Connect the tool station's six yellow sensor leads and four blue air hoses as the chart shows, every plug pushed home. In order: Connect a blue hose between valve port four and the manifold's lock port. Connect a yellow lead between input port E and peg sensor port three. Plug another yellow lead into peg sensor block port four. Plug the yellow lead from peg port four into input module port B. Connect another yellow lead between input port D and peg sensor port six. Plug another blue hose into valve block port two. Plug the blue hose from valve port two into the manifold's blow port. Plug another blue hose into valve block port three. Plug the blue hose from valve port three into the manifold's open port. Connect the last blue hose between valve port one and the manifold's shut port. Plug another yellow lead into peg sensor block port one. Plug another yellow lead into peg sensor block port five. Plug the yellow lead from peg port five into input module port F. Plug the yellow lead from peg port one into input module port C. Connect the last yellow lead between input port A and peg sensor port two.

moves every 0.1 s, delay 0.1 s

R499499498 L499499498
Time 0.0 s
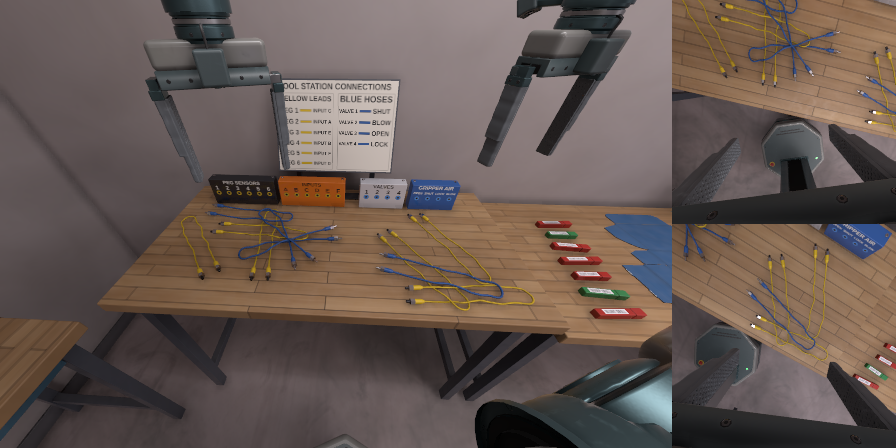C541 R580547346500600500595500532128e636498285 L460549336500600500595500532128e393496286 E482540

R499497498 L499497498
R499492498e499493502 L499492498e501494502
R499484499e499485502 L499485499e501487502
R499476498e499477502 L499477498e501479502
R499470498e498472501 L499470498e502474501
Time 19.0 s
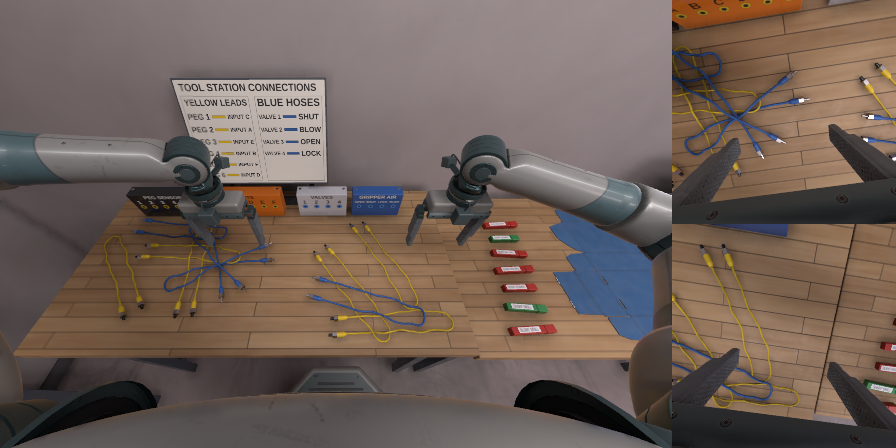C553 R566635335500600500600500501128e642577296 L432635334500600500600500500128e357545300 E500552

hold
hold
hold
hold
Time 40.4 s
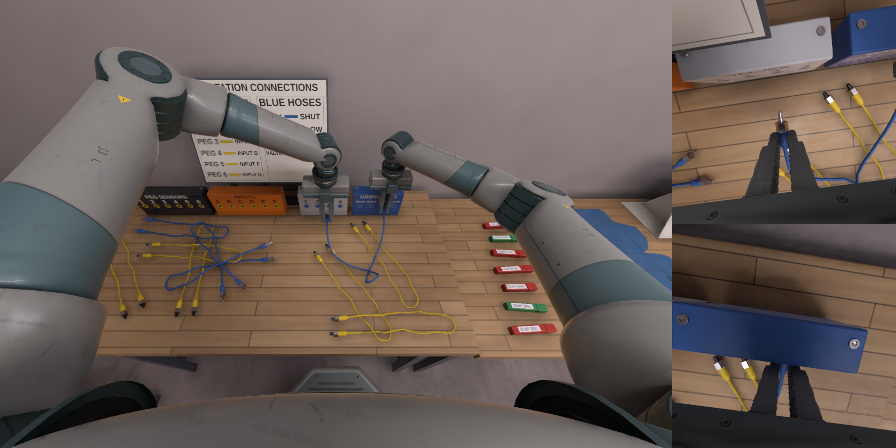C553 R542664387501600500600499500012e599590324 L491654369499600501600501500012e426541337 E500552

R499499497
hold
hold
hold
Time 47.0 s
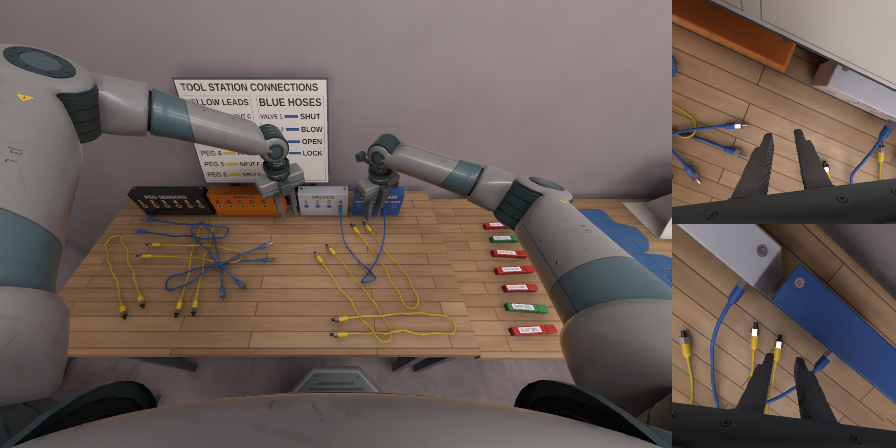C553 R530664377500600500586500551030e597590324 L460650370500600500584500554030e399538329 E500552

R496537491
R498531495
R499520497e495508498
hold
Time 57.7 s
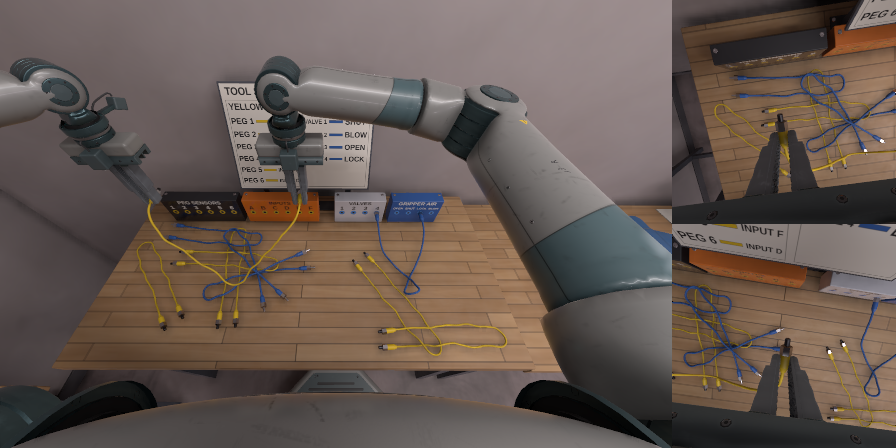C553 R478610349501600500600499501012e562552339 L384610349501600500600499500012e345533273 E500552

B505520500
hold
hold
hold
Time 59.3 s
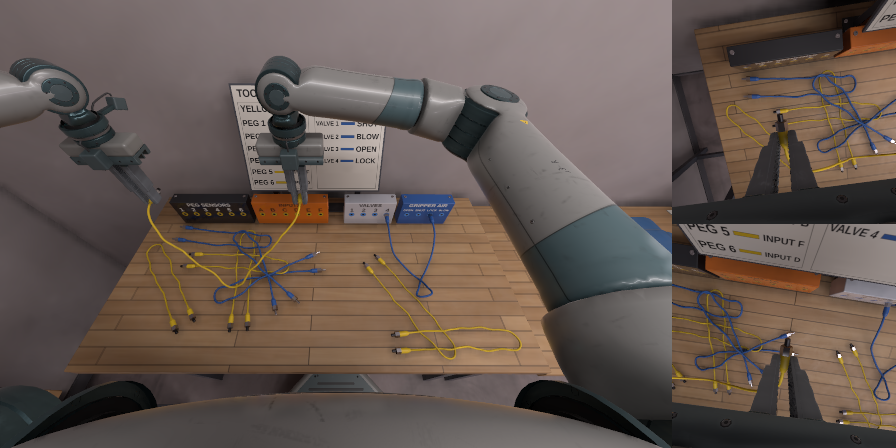C553 R477609349500600500600500501012e561552339 L383610349500600500600500500012e344533274 E500552

hold
R501511503 L501510503
R500525508 L501524508
R500543514 L501542514
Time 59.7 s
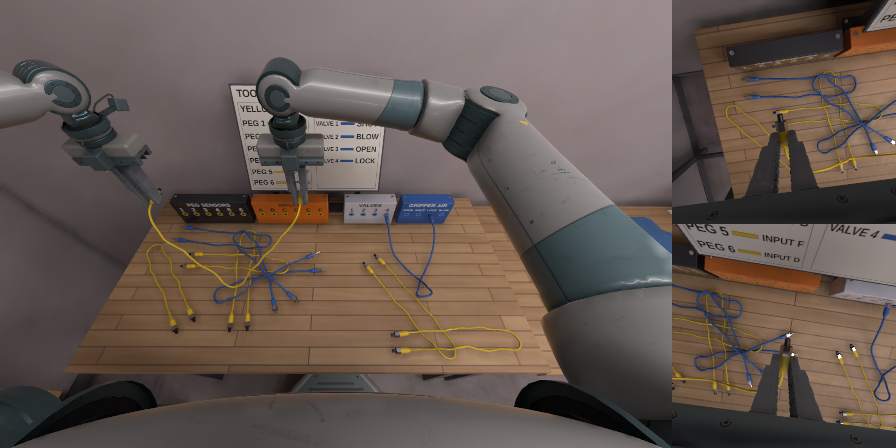C553 R477613351500600500600500501012e560554339 L383613351500600500600500500012e344534276 E500552

R501556519501500500500 L501554519
R502564522 L501563522501500501500e513518530
R502567523 L501566523e516519533
R502567523 L502566523e517521532
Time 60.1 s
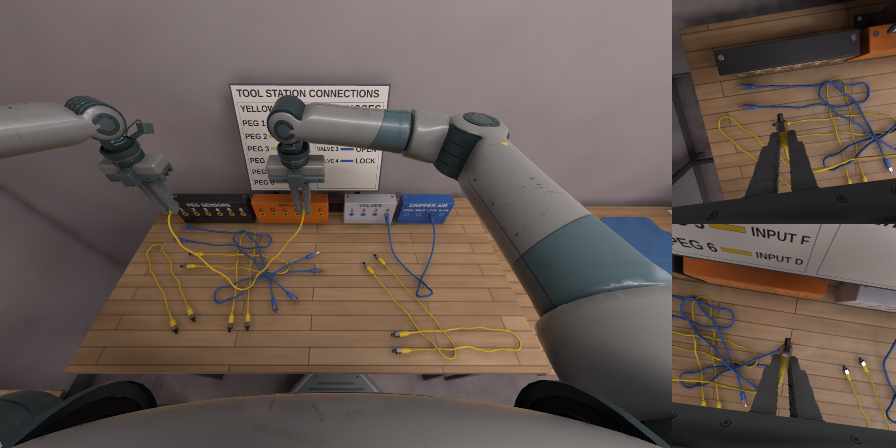C553 R477633357501600500600499500012e559566338 L383633357500600499600500500012e348539284 E500552

R502566522502501501500 L502564522502500500500e518525532
R502561521 L501560520e518527530
R501554518 L501554518e518527528
R501545515 L501545515e516524523
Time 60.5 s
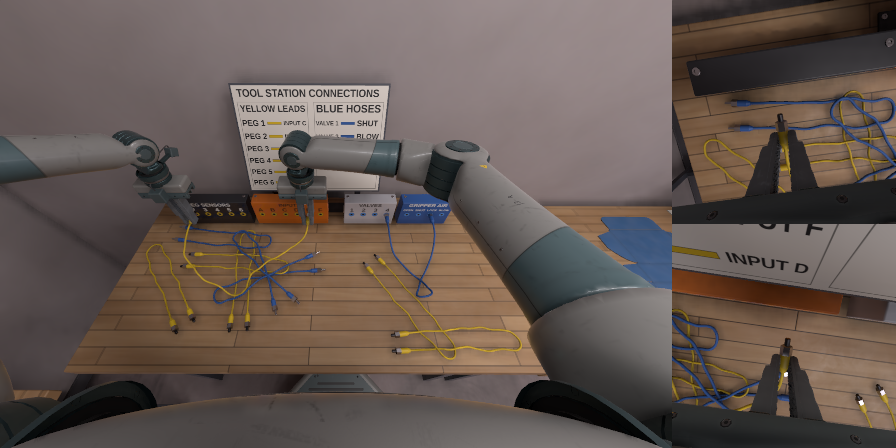C553 R477654365500600500600500500012e557577336 L383654365500600500600500500012e353547294 E500552

R501536511e492516495 L501535512e514520519
R501522506e491511497 L501521507
R501510503
hold
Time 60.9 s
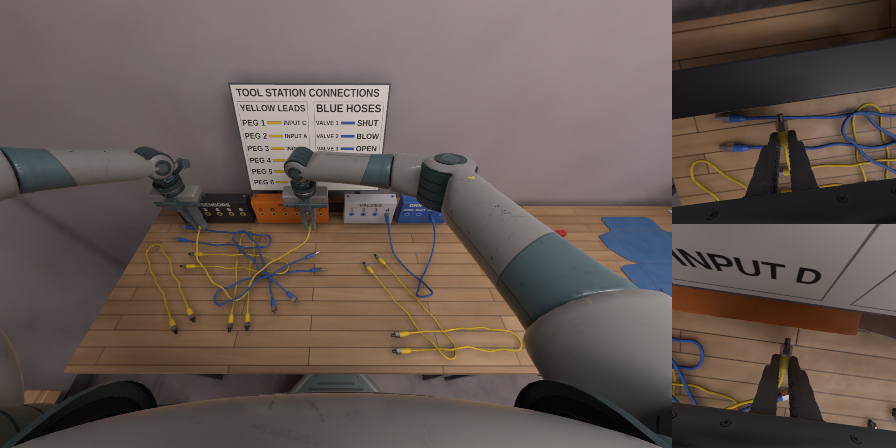C553 R477664368500600501600500500012e555582334 L383663368500600501600500500012e357552298 E500552

hold
hold
hold
hold
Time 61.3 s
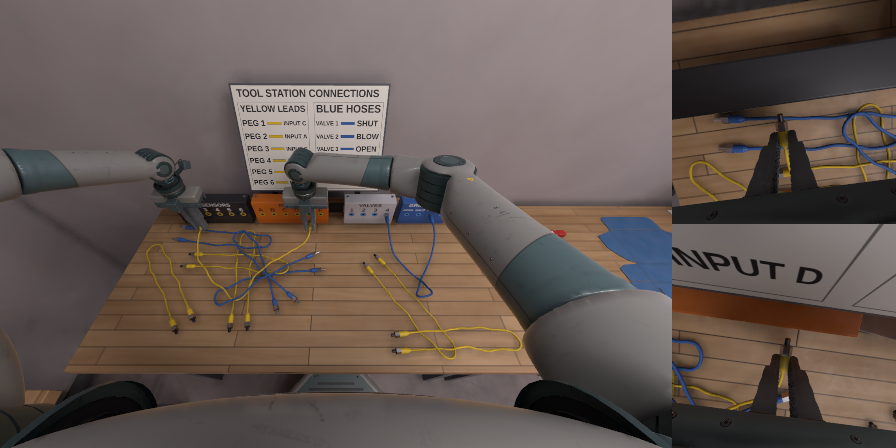C553 R477664368500600501600500500012e555582334 L383663368500600501600500500012e357552298 E500552

hold
hold
R500498499
hold
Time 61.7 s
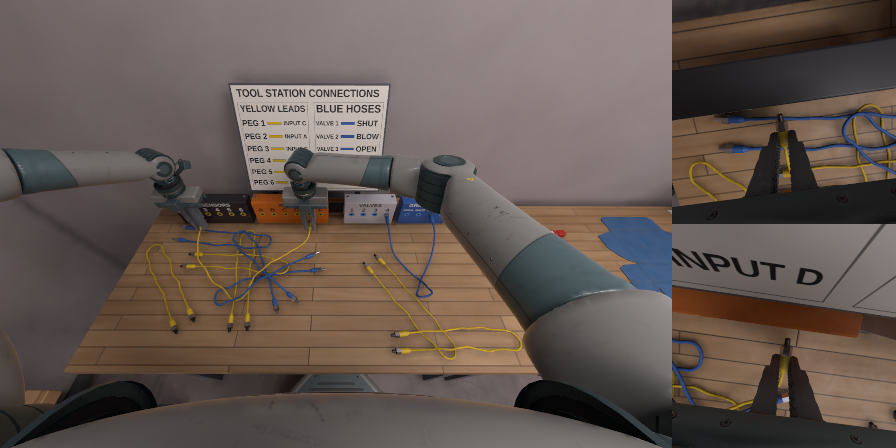C553 R477664368500600501600500500012e555582334 L383663368500600501600500500012e357552298 E500552

hold
L501498499
hold
hold
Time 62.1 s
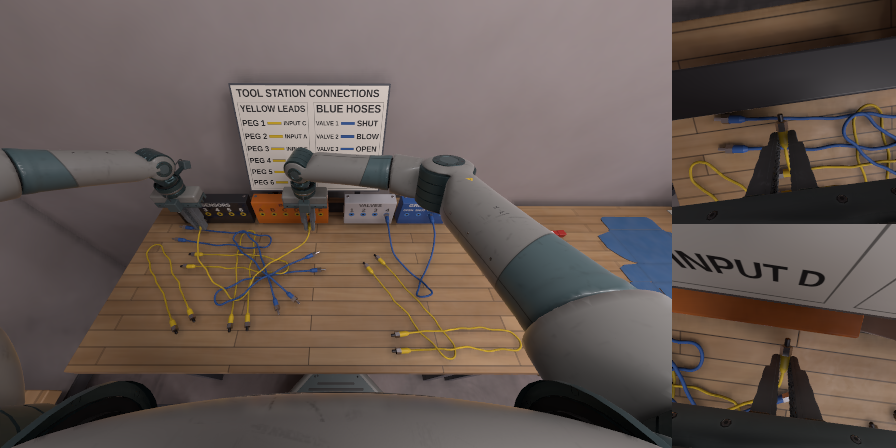C553 R477664368500600501600500500012e554582334 L383663368500600501600500500012e357552298 E500552

hold
hold
hold
hold
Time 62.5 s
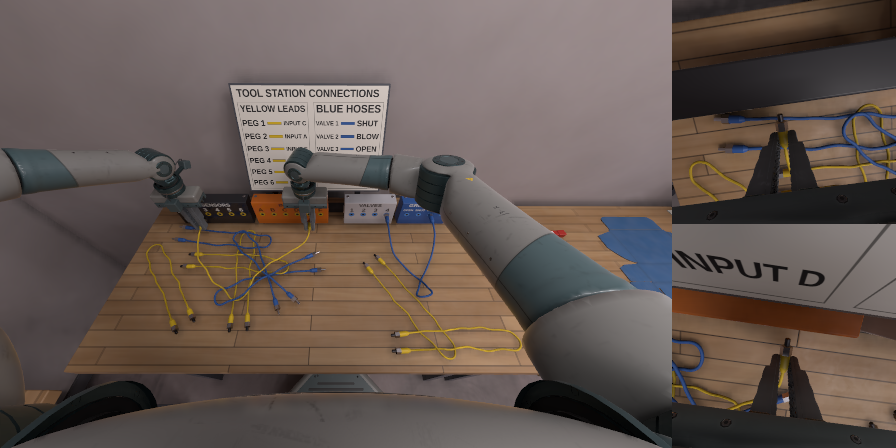C553 R477664368500600501600500500012e554582334 L383663368500600501600500500012e357552298 E500552

hold
hold
hold
hold
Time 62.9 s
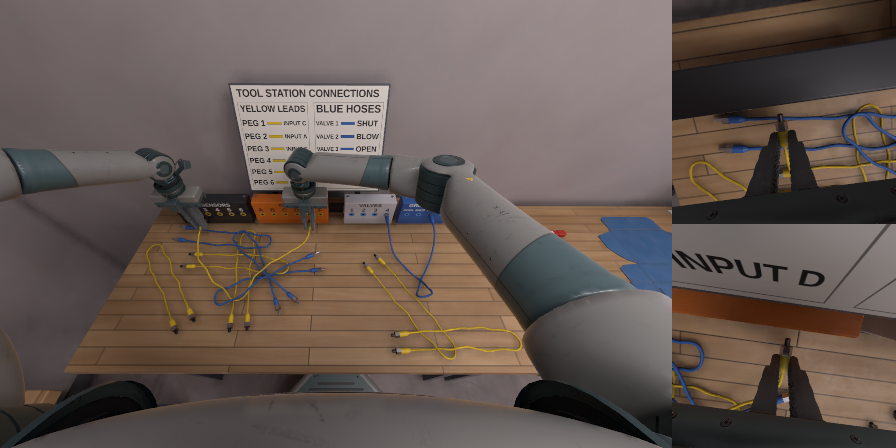C553 R477664368500600501600500500012e554582334 L383663368500600501600500500012e357552298 E500552

R499499503499499500500 L503499502
R496499507 L504500506
R496499512 L504500511
R498500515 L503499514
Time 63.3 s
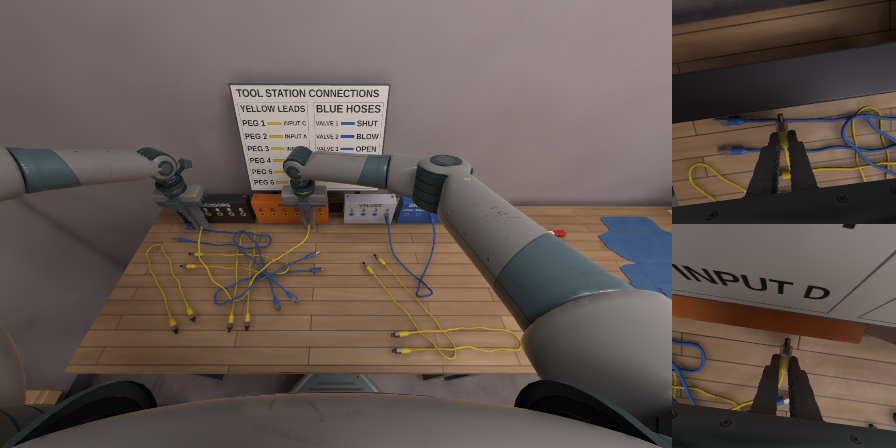C553 R476664371500600500600500500012e552582334 L383664370500600501600500500012e358553300 E500552

R500499516 L502498516
R501499516 L502498516
R502499516 L502498516
R502499518 L501498518
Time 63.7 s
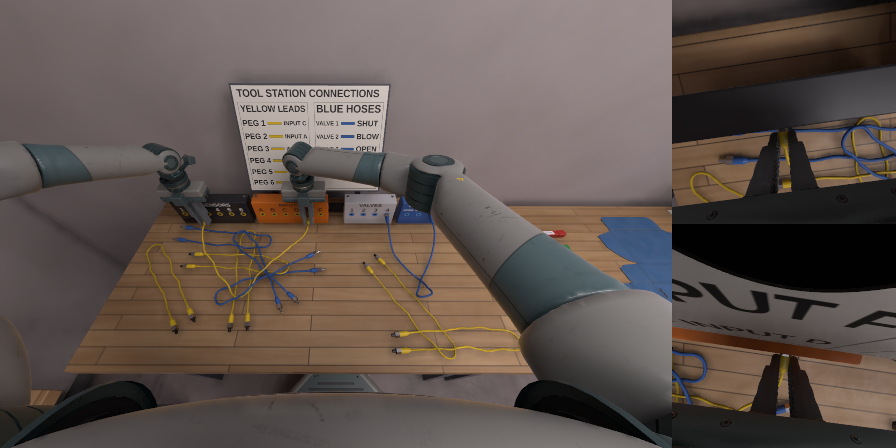C553 R475664375500600499600500501012e548582335 L384664375500600500600500500012e361554304 E500552

R502499517 L501498516
R501499512
R501499504 L501498503
R501500498 L501498497
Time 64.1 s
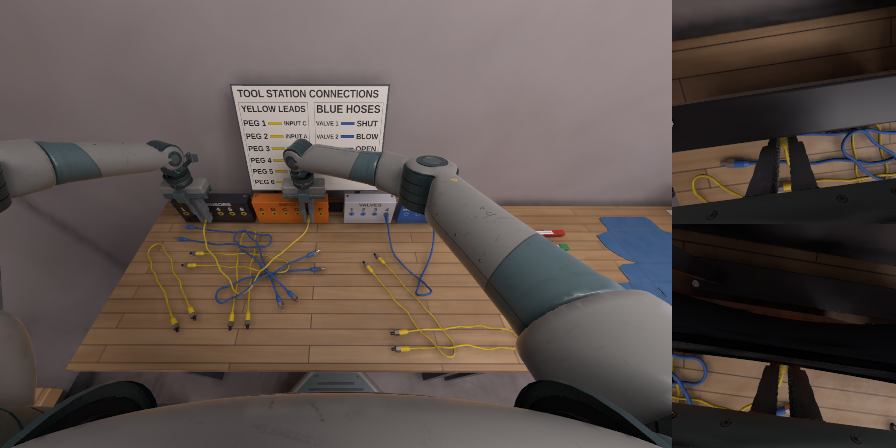C553 R475664378500600498600500500012e546582335 L384664378500600498600500500012e363555308 E500552

R502499497 L501498496
R502499497 L501498496
hold
hold
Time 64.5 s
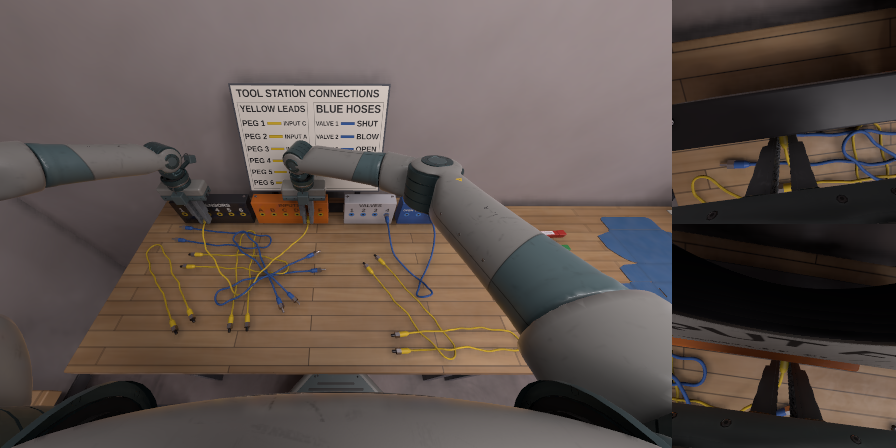C553 R475664376500600500600500501012e549582334 L384664375500600501600500500012e361554303 E500552

hold
hold
hold
hold
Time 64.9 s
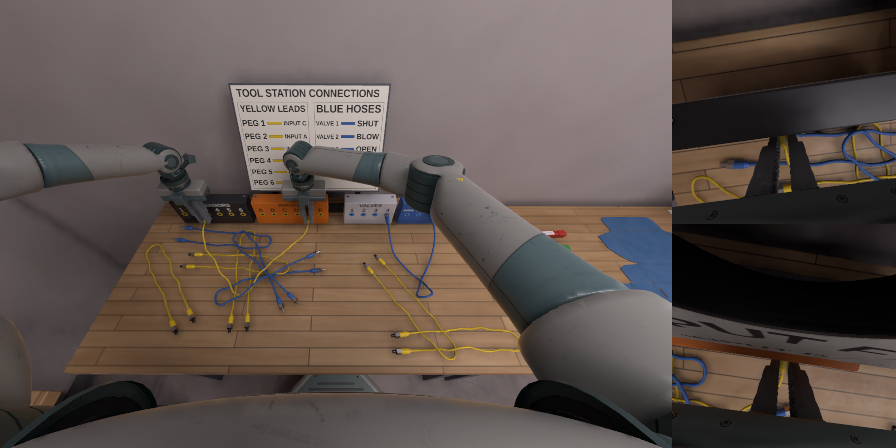C553 R475664375500600500600500501012e549582334 L384664375500600501600500500012e361554303 E500552

R502499498500501500518 L501498497500500500518
hold
hold
L501498499
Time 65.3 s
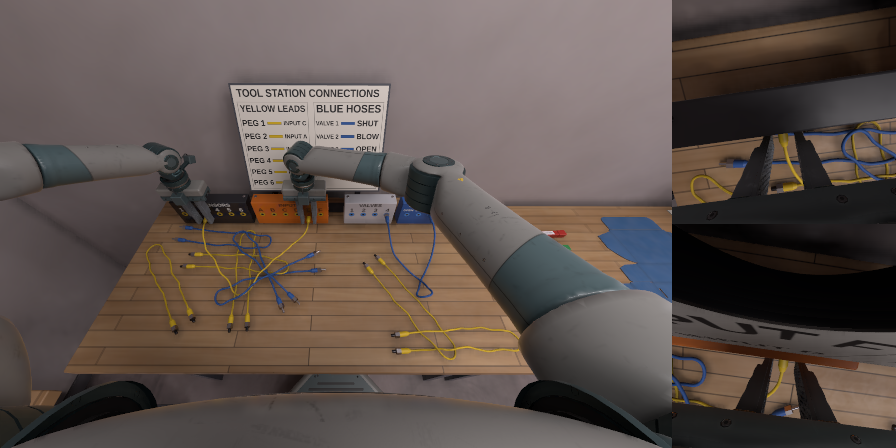C553 R475664376500600500600500500030e549582334 L384664375500600501600500500030e360554303 E500552

R501496496 L501496496
R501487487 L502487487499501500500
R506476477e516488505 L507476475499505500500e488484486
R519469470 L520469462500517500500
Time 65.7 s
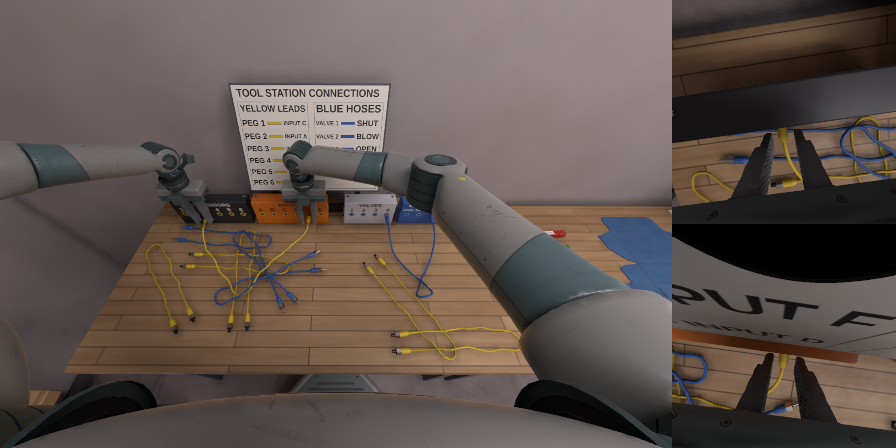C553 R476661372500600500600500500030e552580334 L384661371500600500600500499030e359552300 E500552

R534469470 L536470454500530500500
R550478478 L553481454500543500500e495487493
R560488487 L565491458499552501500e505492506
R565495495 L571499462499557501500e514494517
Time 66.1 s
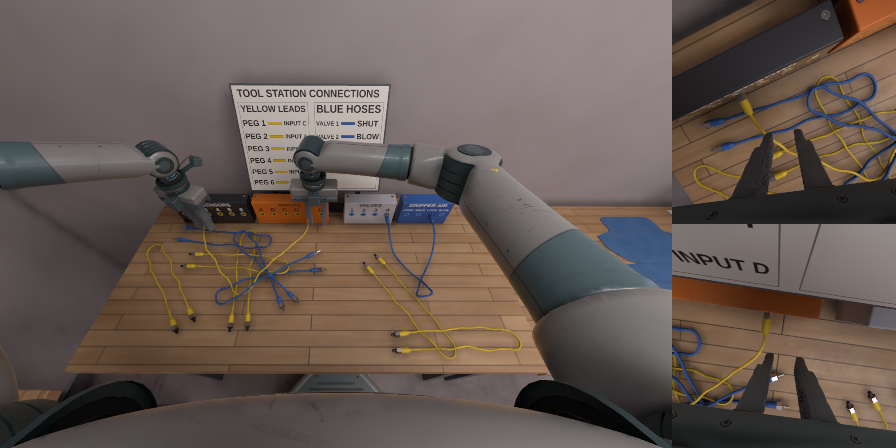C553 R489653365500600501600500500030e570577336 L399653358500600501591501458030e355546296 E500552

R566498497 L573501463499560500500e519497523
R566498497 L572501463499560500500e523499527
R566496496 L572500462499560500500e528498531
R566497495 L572500462499559500500e534498535
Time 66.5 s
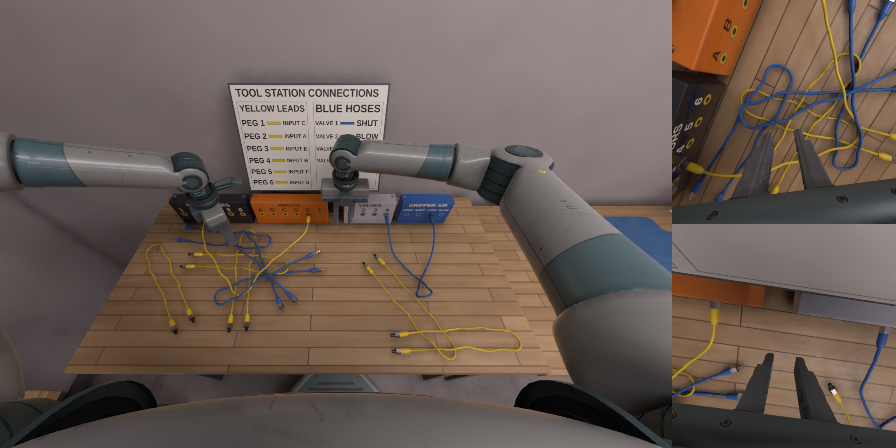C553 R511653364499600501600501500030e590576332 L423654346499600501542501409030e361545304 E500552

R566498496 L573501463499559499500e541500538
R566498497 L573501463499560499500e545499539
R566498497 L572501463499560499500e554498541
R566498496 L572501463500560500500e561499542
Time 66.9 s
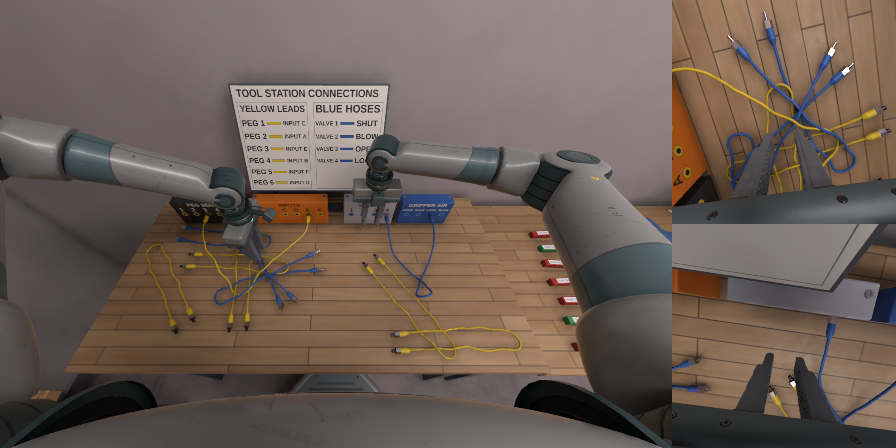C553 R532652364499600500600501500030e608574325 L447655334499600500474500404030e376544317 E500552

R566497496 L572501463500559500500e565501540
R566497496 L572501463500559500500e572501538
R565497497 L571501463499559499500e577502533
R565497497 L571500463499559499500e582500529
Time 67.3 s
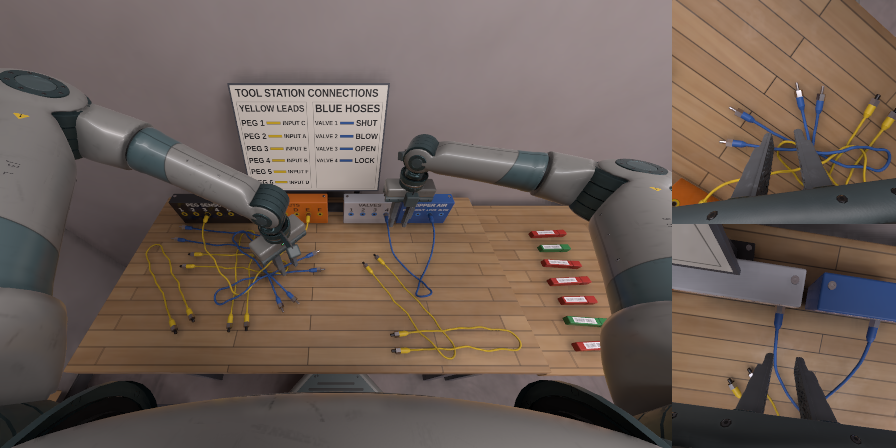C553 R554651363499600500600501500030e624571315 L471655322499600501418500443030e399543330 E500552

R565498496 L571501463499559499500e586499524
R565498496 L571501463499560499500
R564498496 L571501463500560499500
R564497497 L571501463500559500500
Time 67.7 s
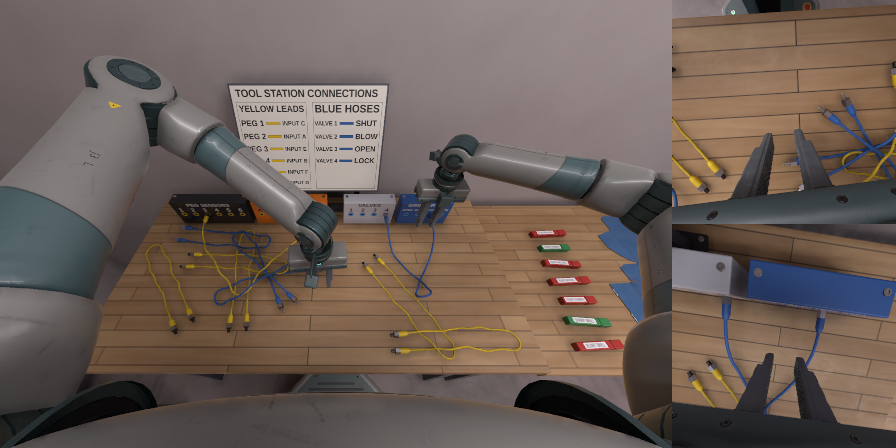C553 R576651362499600500600501500030e637569304 L494656310499600500400499509030e429543338 E500552

R564497497e527490470 L570501463500559499500
R564497497 L570501463499559499500
R564497496 L570501463499560499500e581504488
R562497496 L569501463500559499500e571520486
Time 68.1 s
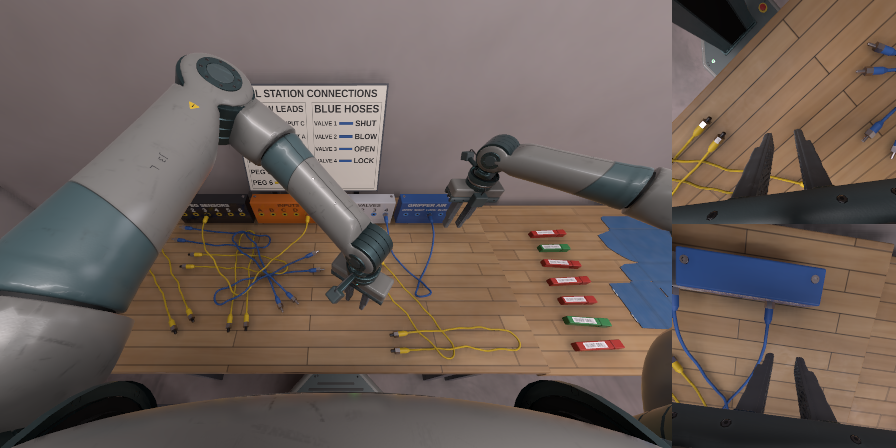C553 R597650361499600500600501500030e645566293 L518656299499600500429499570030e458543336 E500552

R559497497e512497484 L565501465500556499500e554538487
R550497497 L554500470500546499500e538546489
R536497498 L540500478500535499500e526537491
R521498498 L523500487500521499500
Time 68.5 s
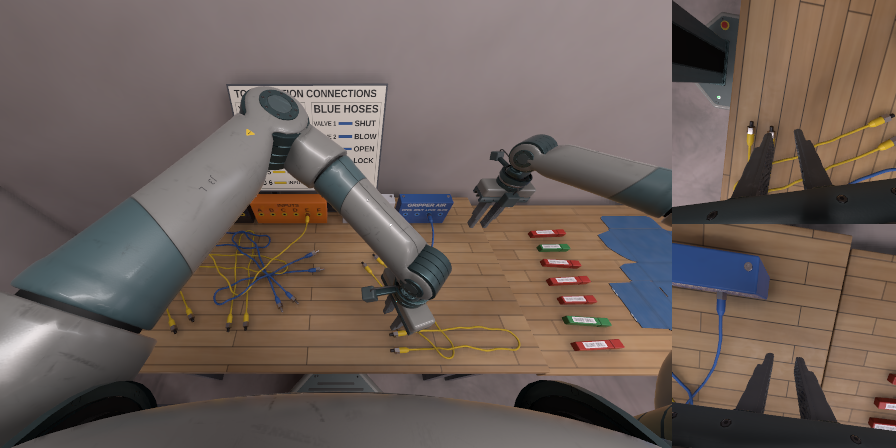C553 R615650361499600500600501500030e650564286 L537657289499600500478500598030e474555333 E500552

L510499494
hold
hold
hold
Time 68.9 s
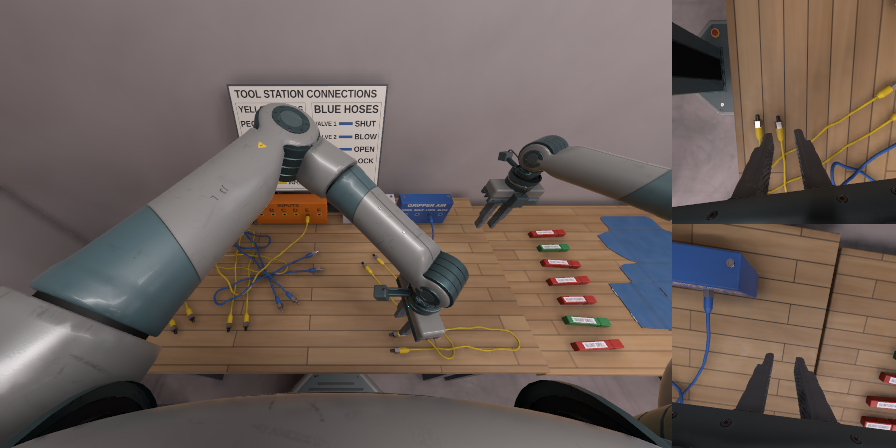C553 R617650361500600500600500500030e651564285 L541657287500600500487500599030e476557332 E500552

hold
hold
R498498499 L498500499
R497498499 L497500499
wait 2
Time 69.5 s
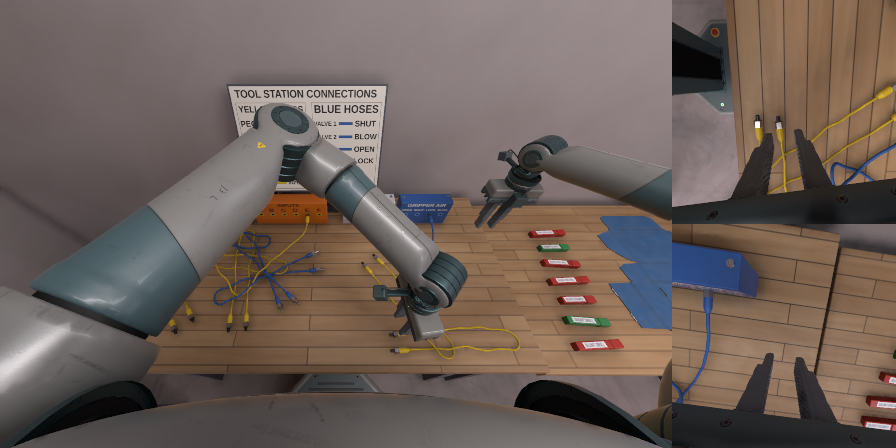C553 R617650361500600500600500500030e651564285 L540657287500600500487500599030e476557332 E500552

hold
L505512497e500525498
L511524496e501548494
L513536495e500562491
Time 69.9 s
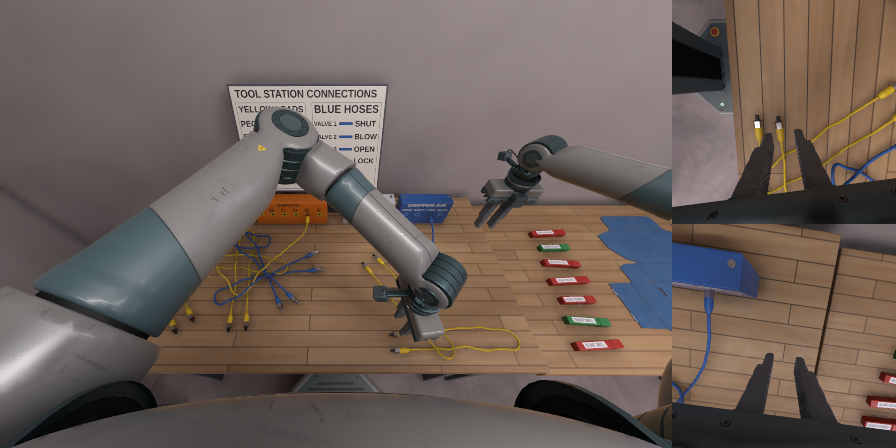C553 R617650361500600500600500500030e651564285 L542660287500600500487500599030e476563331 E500552

L511539495500501500500e499562488
L507538496e496555488
L503532497e496541490
L500520498
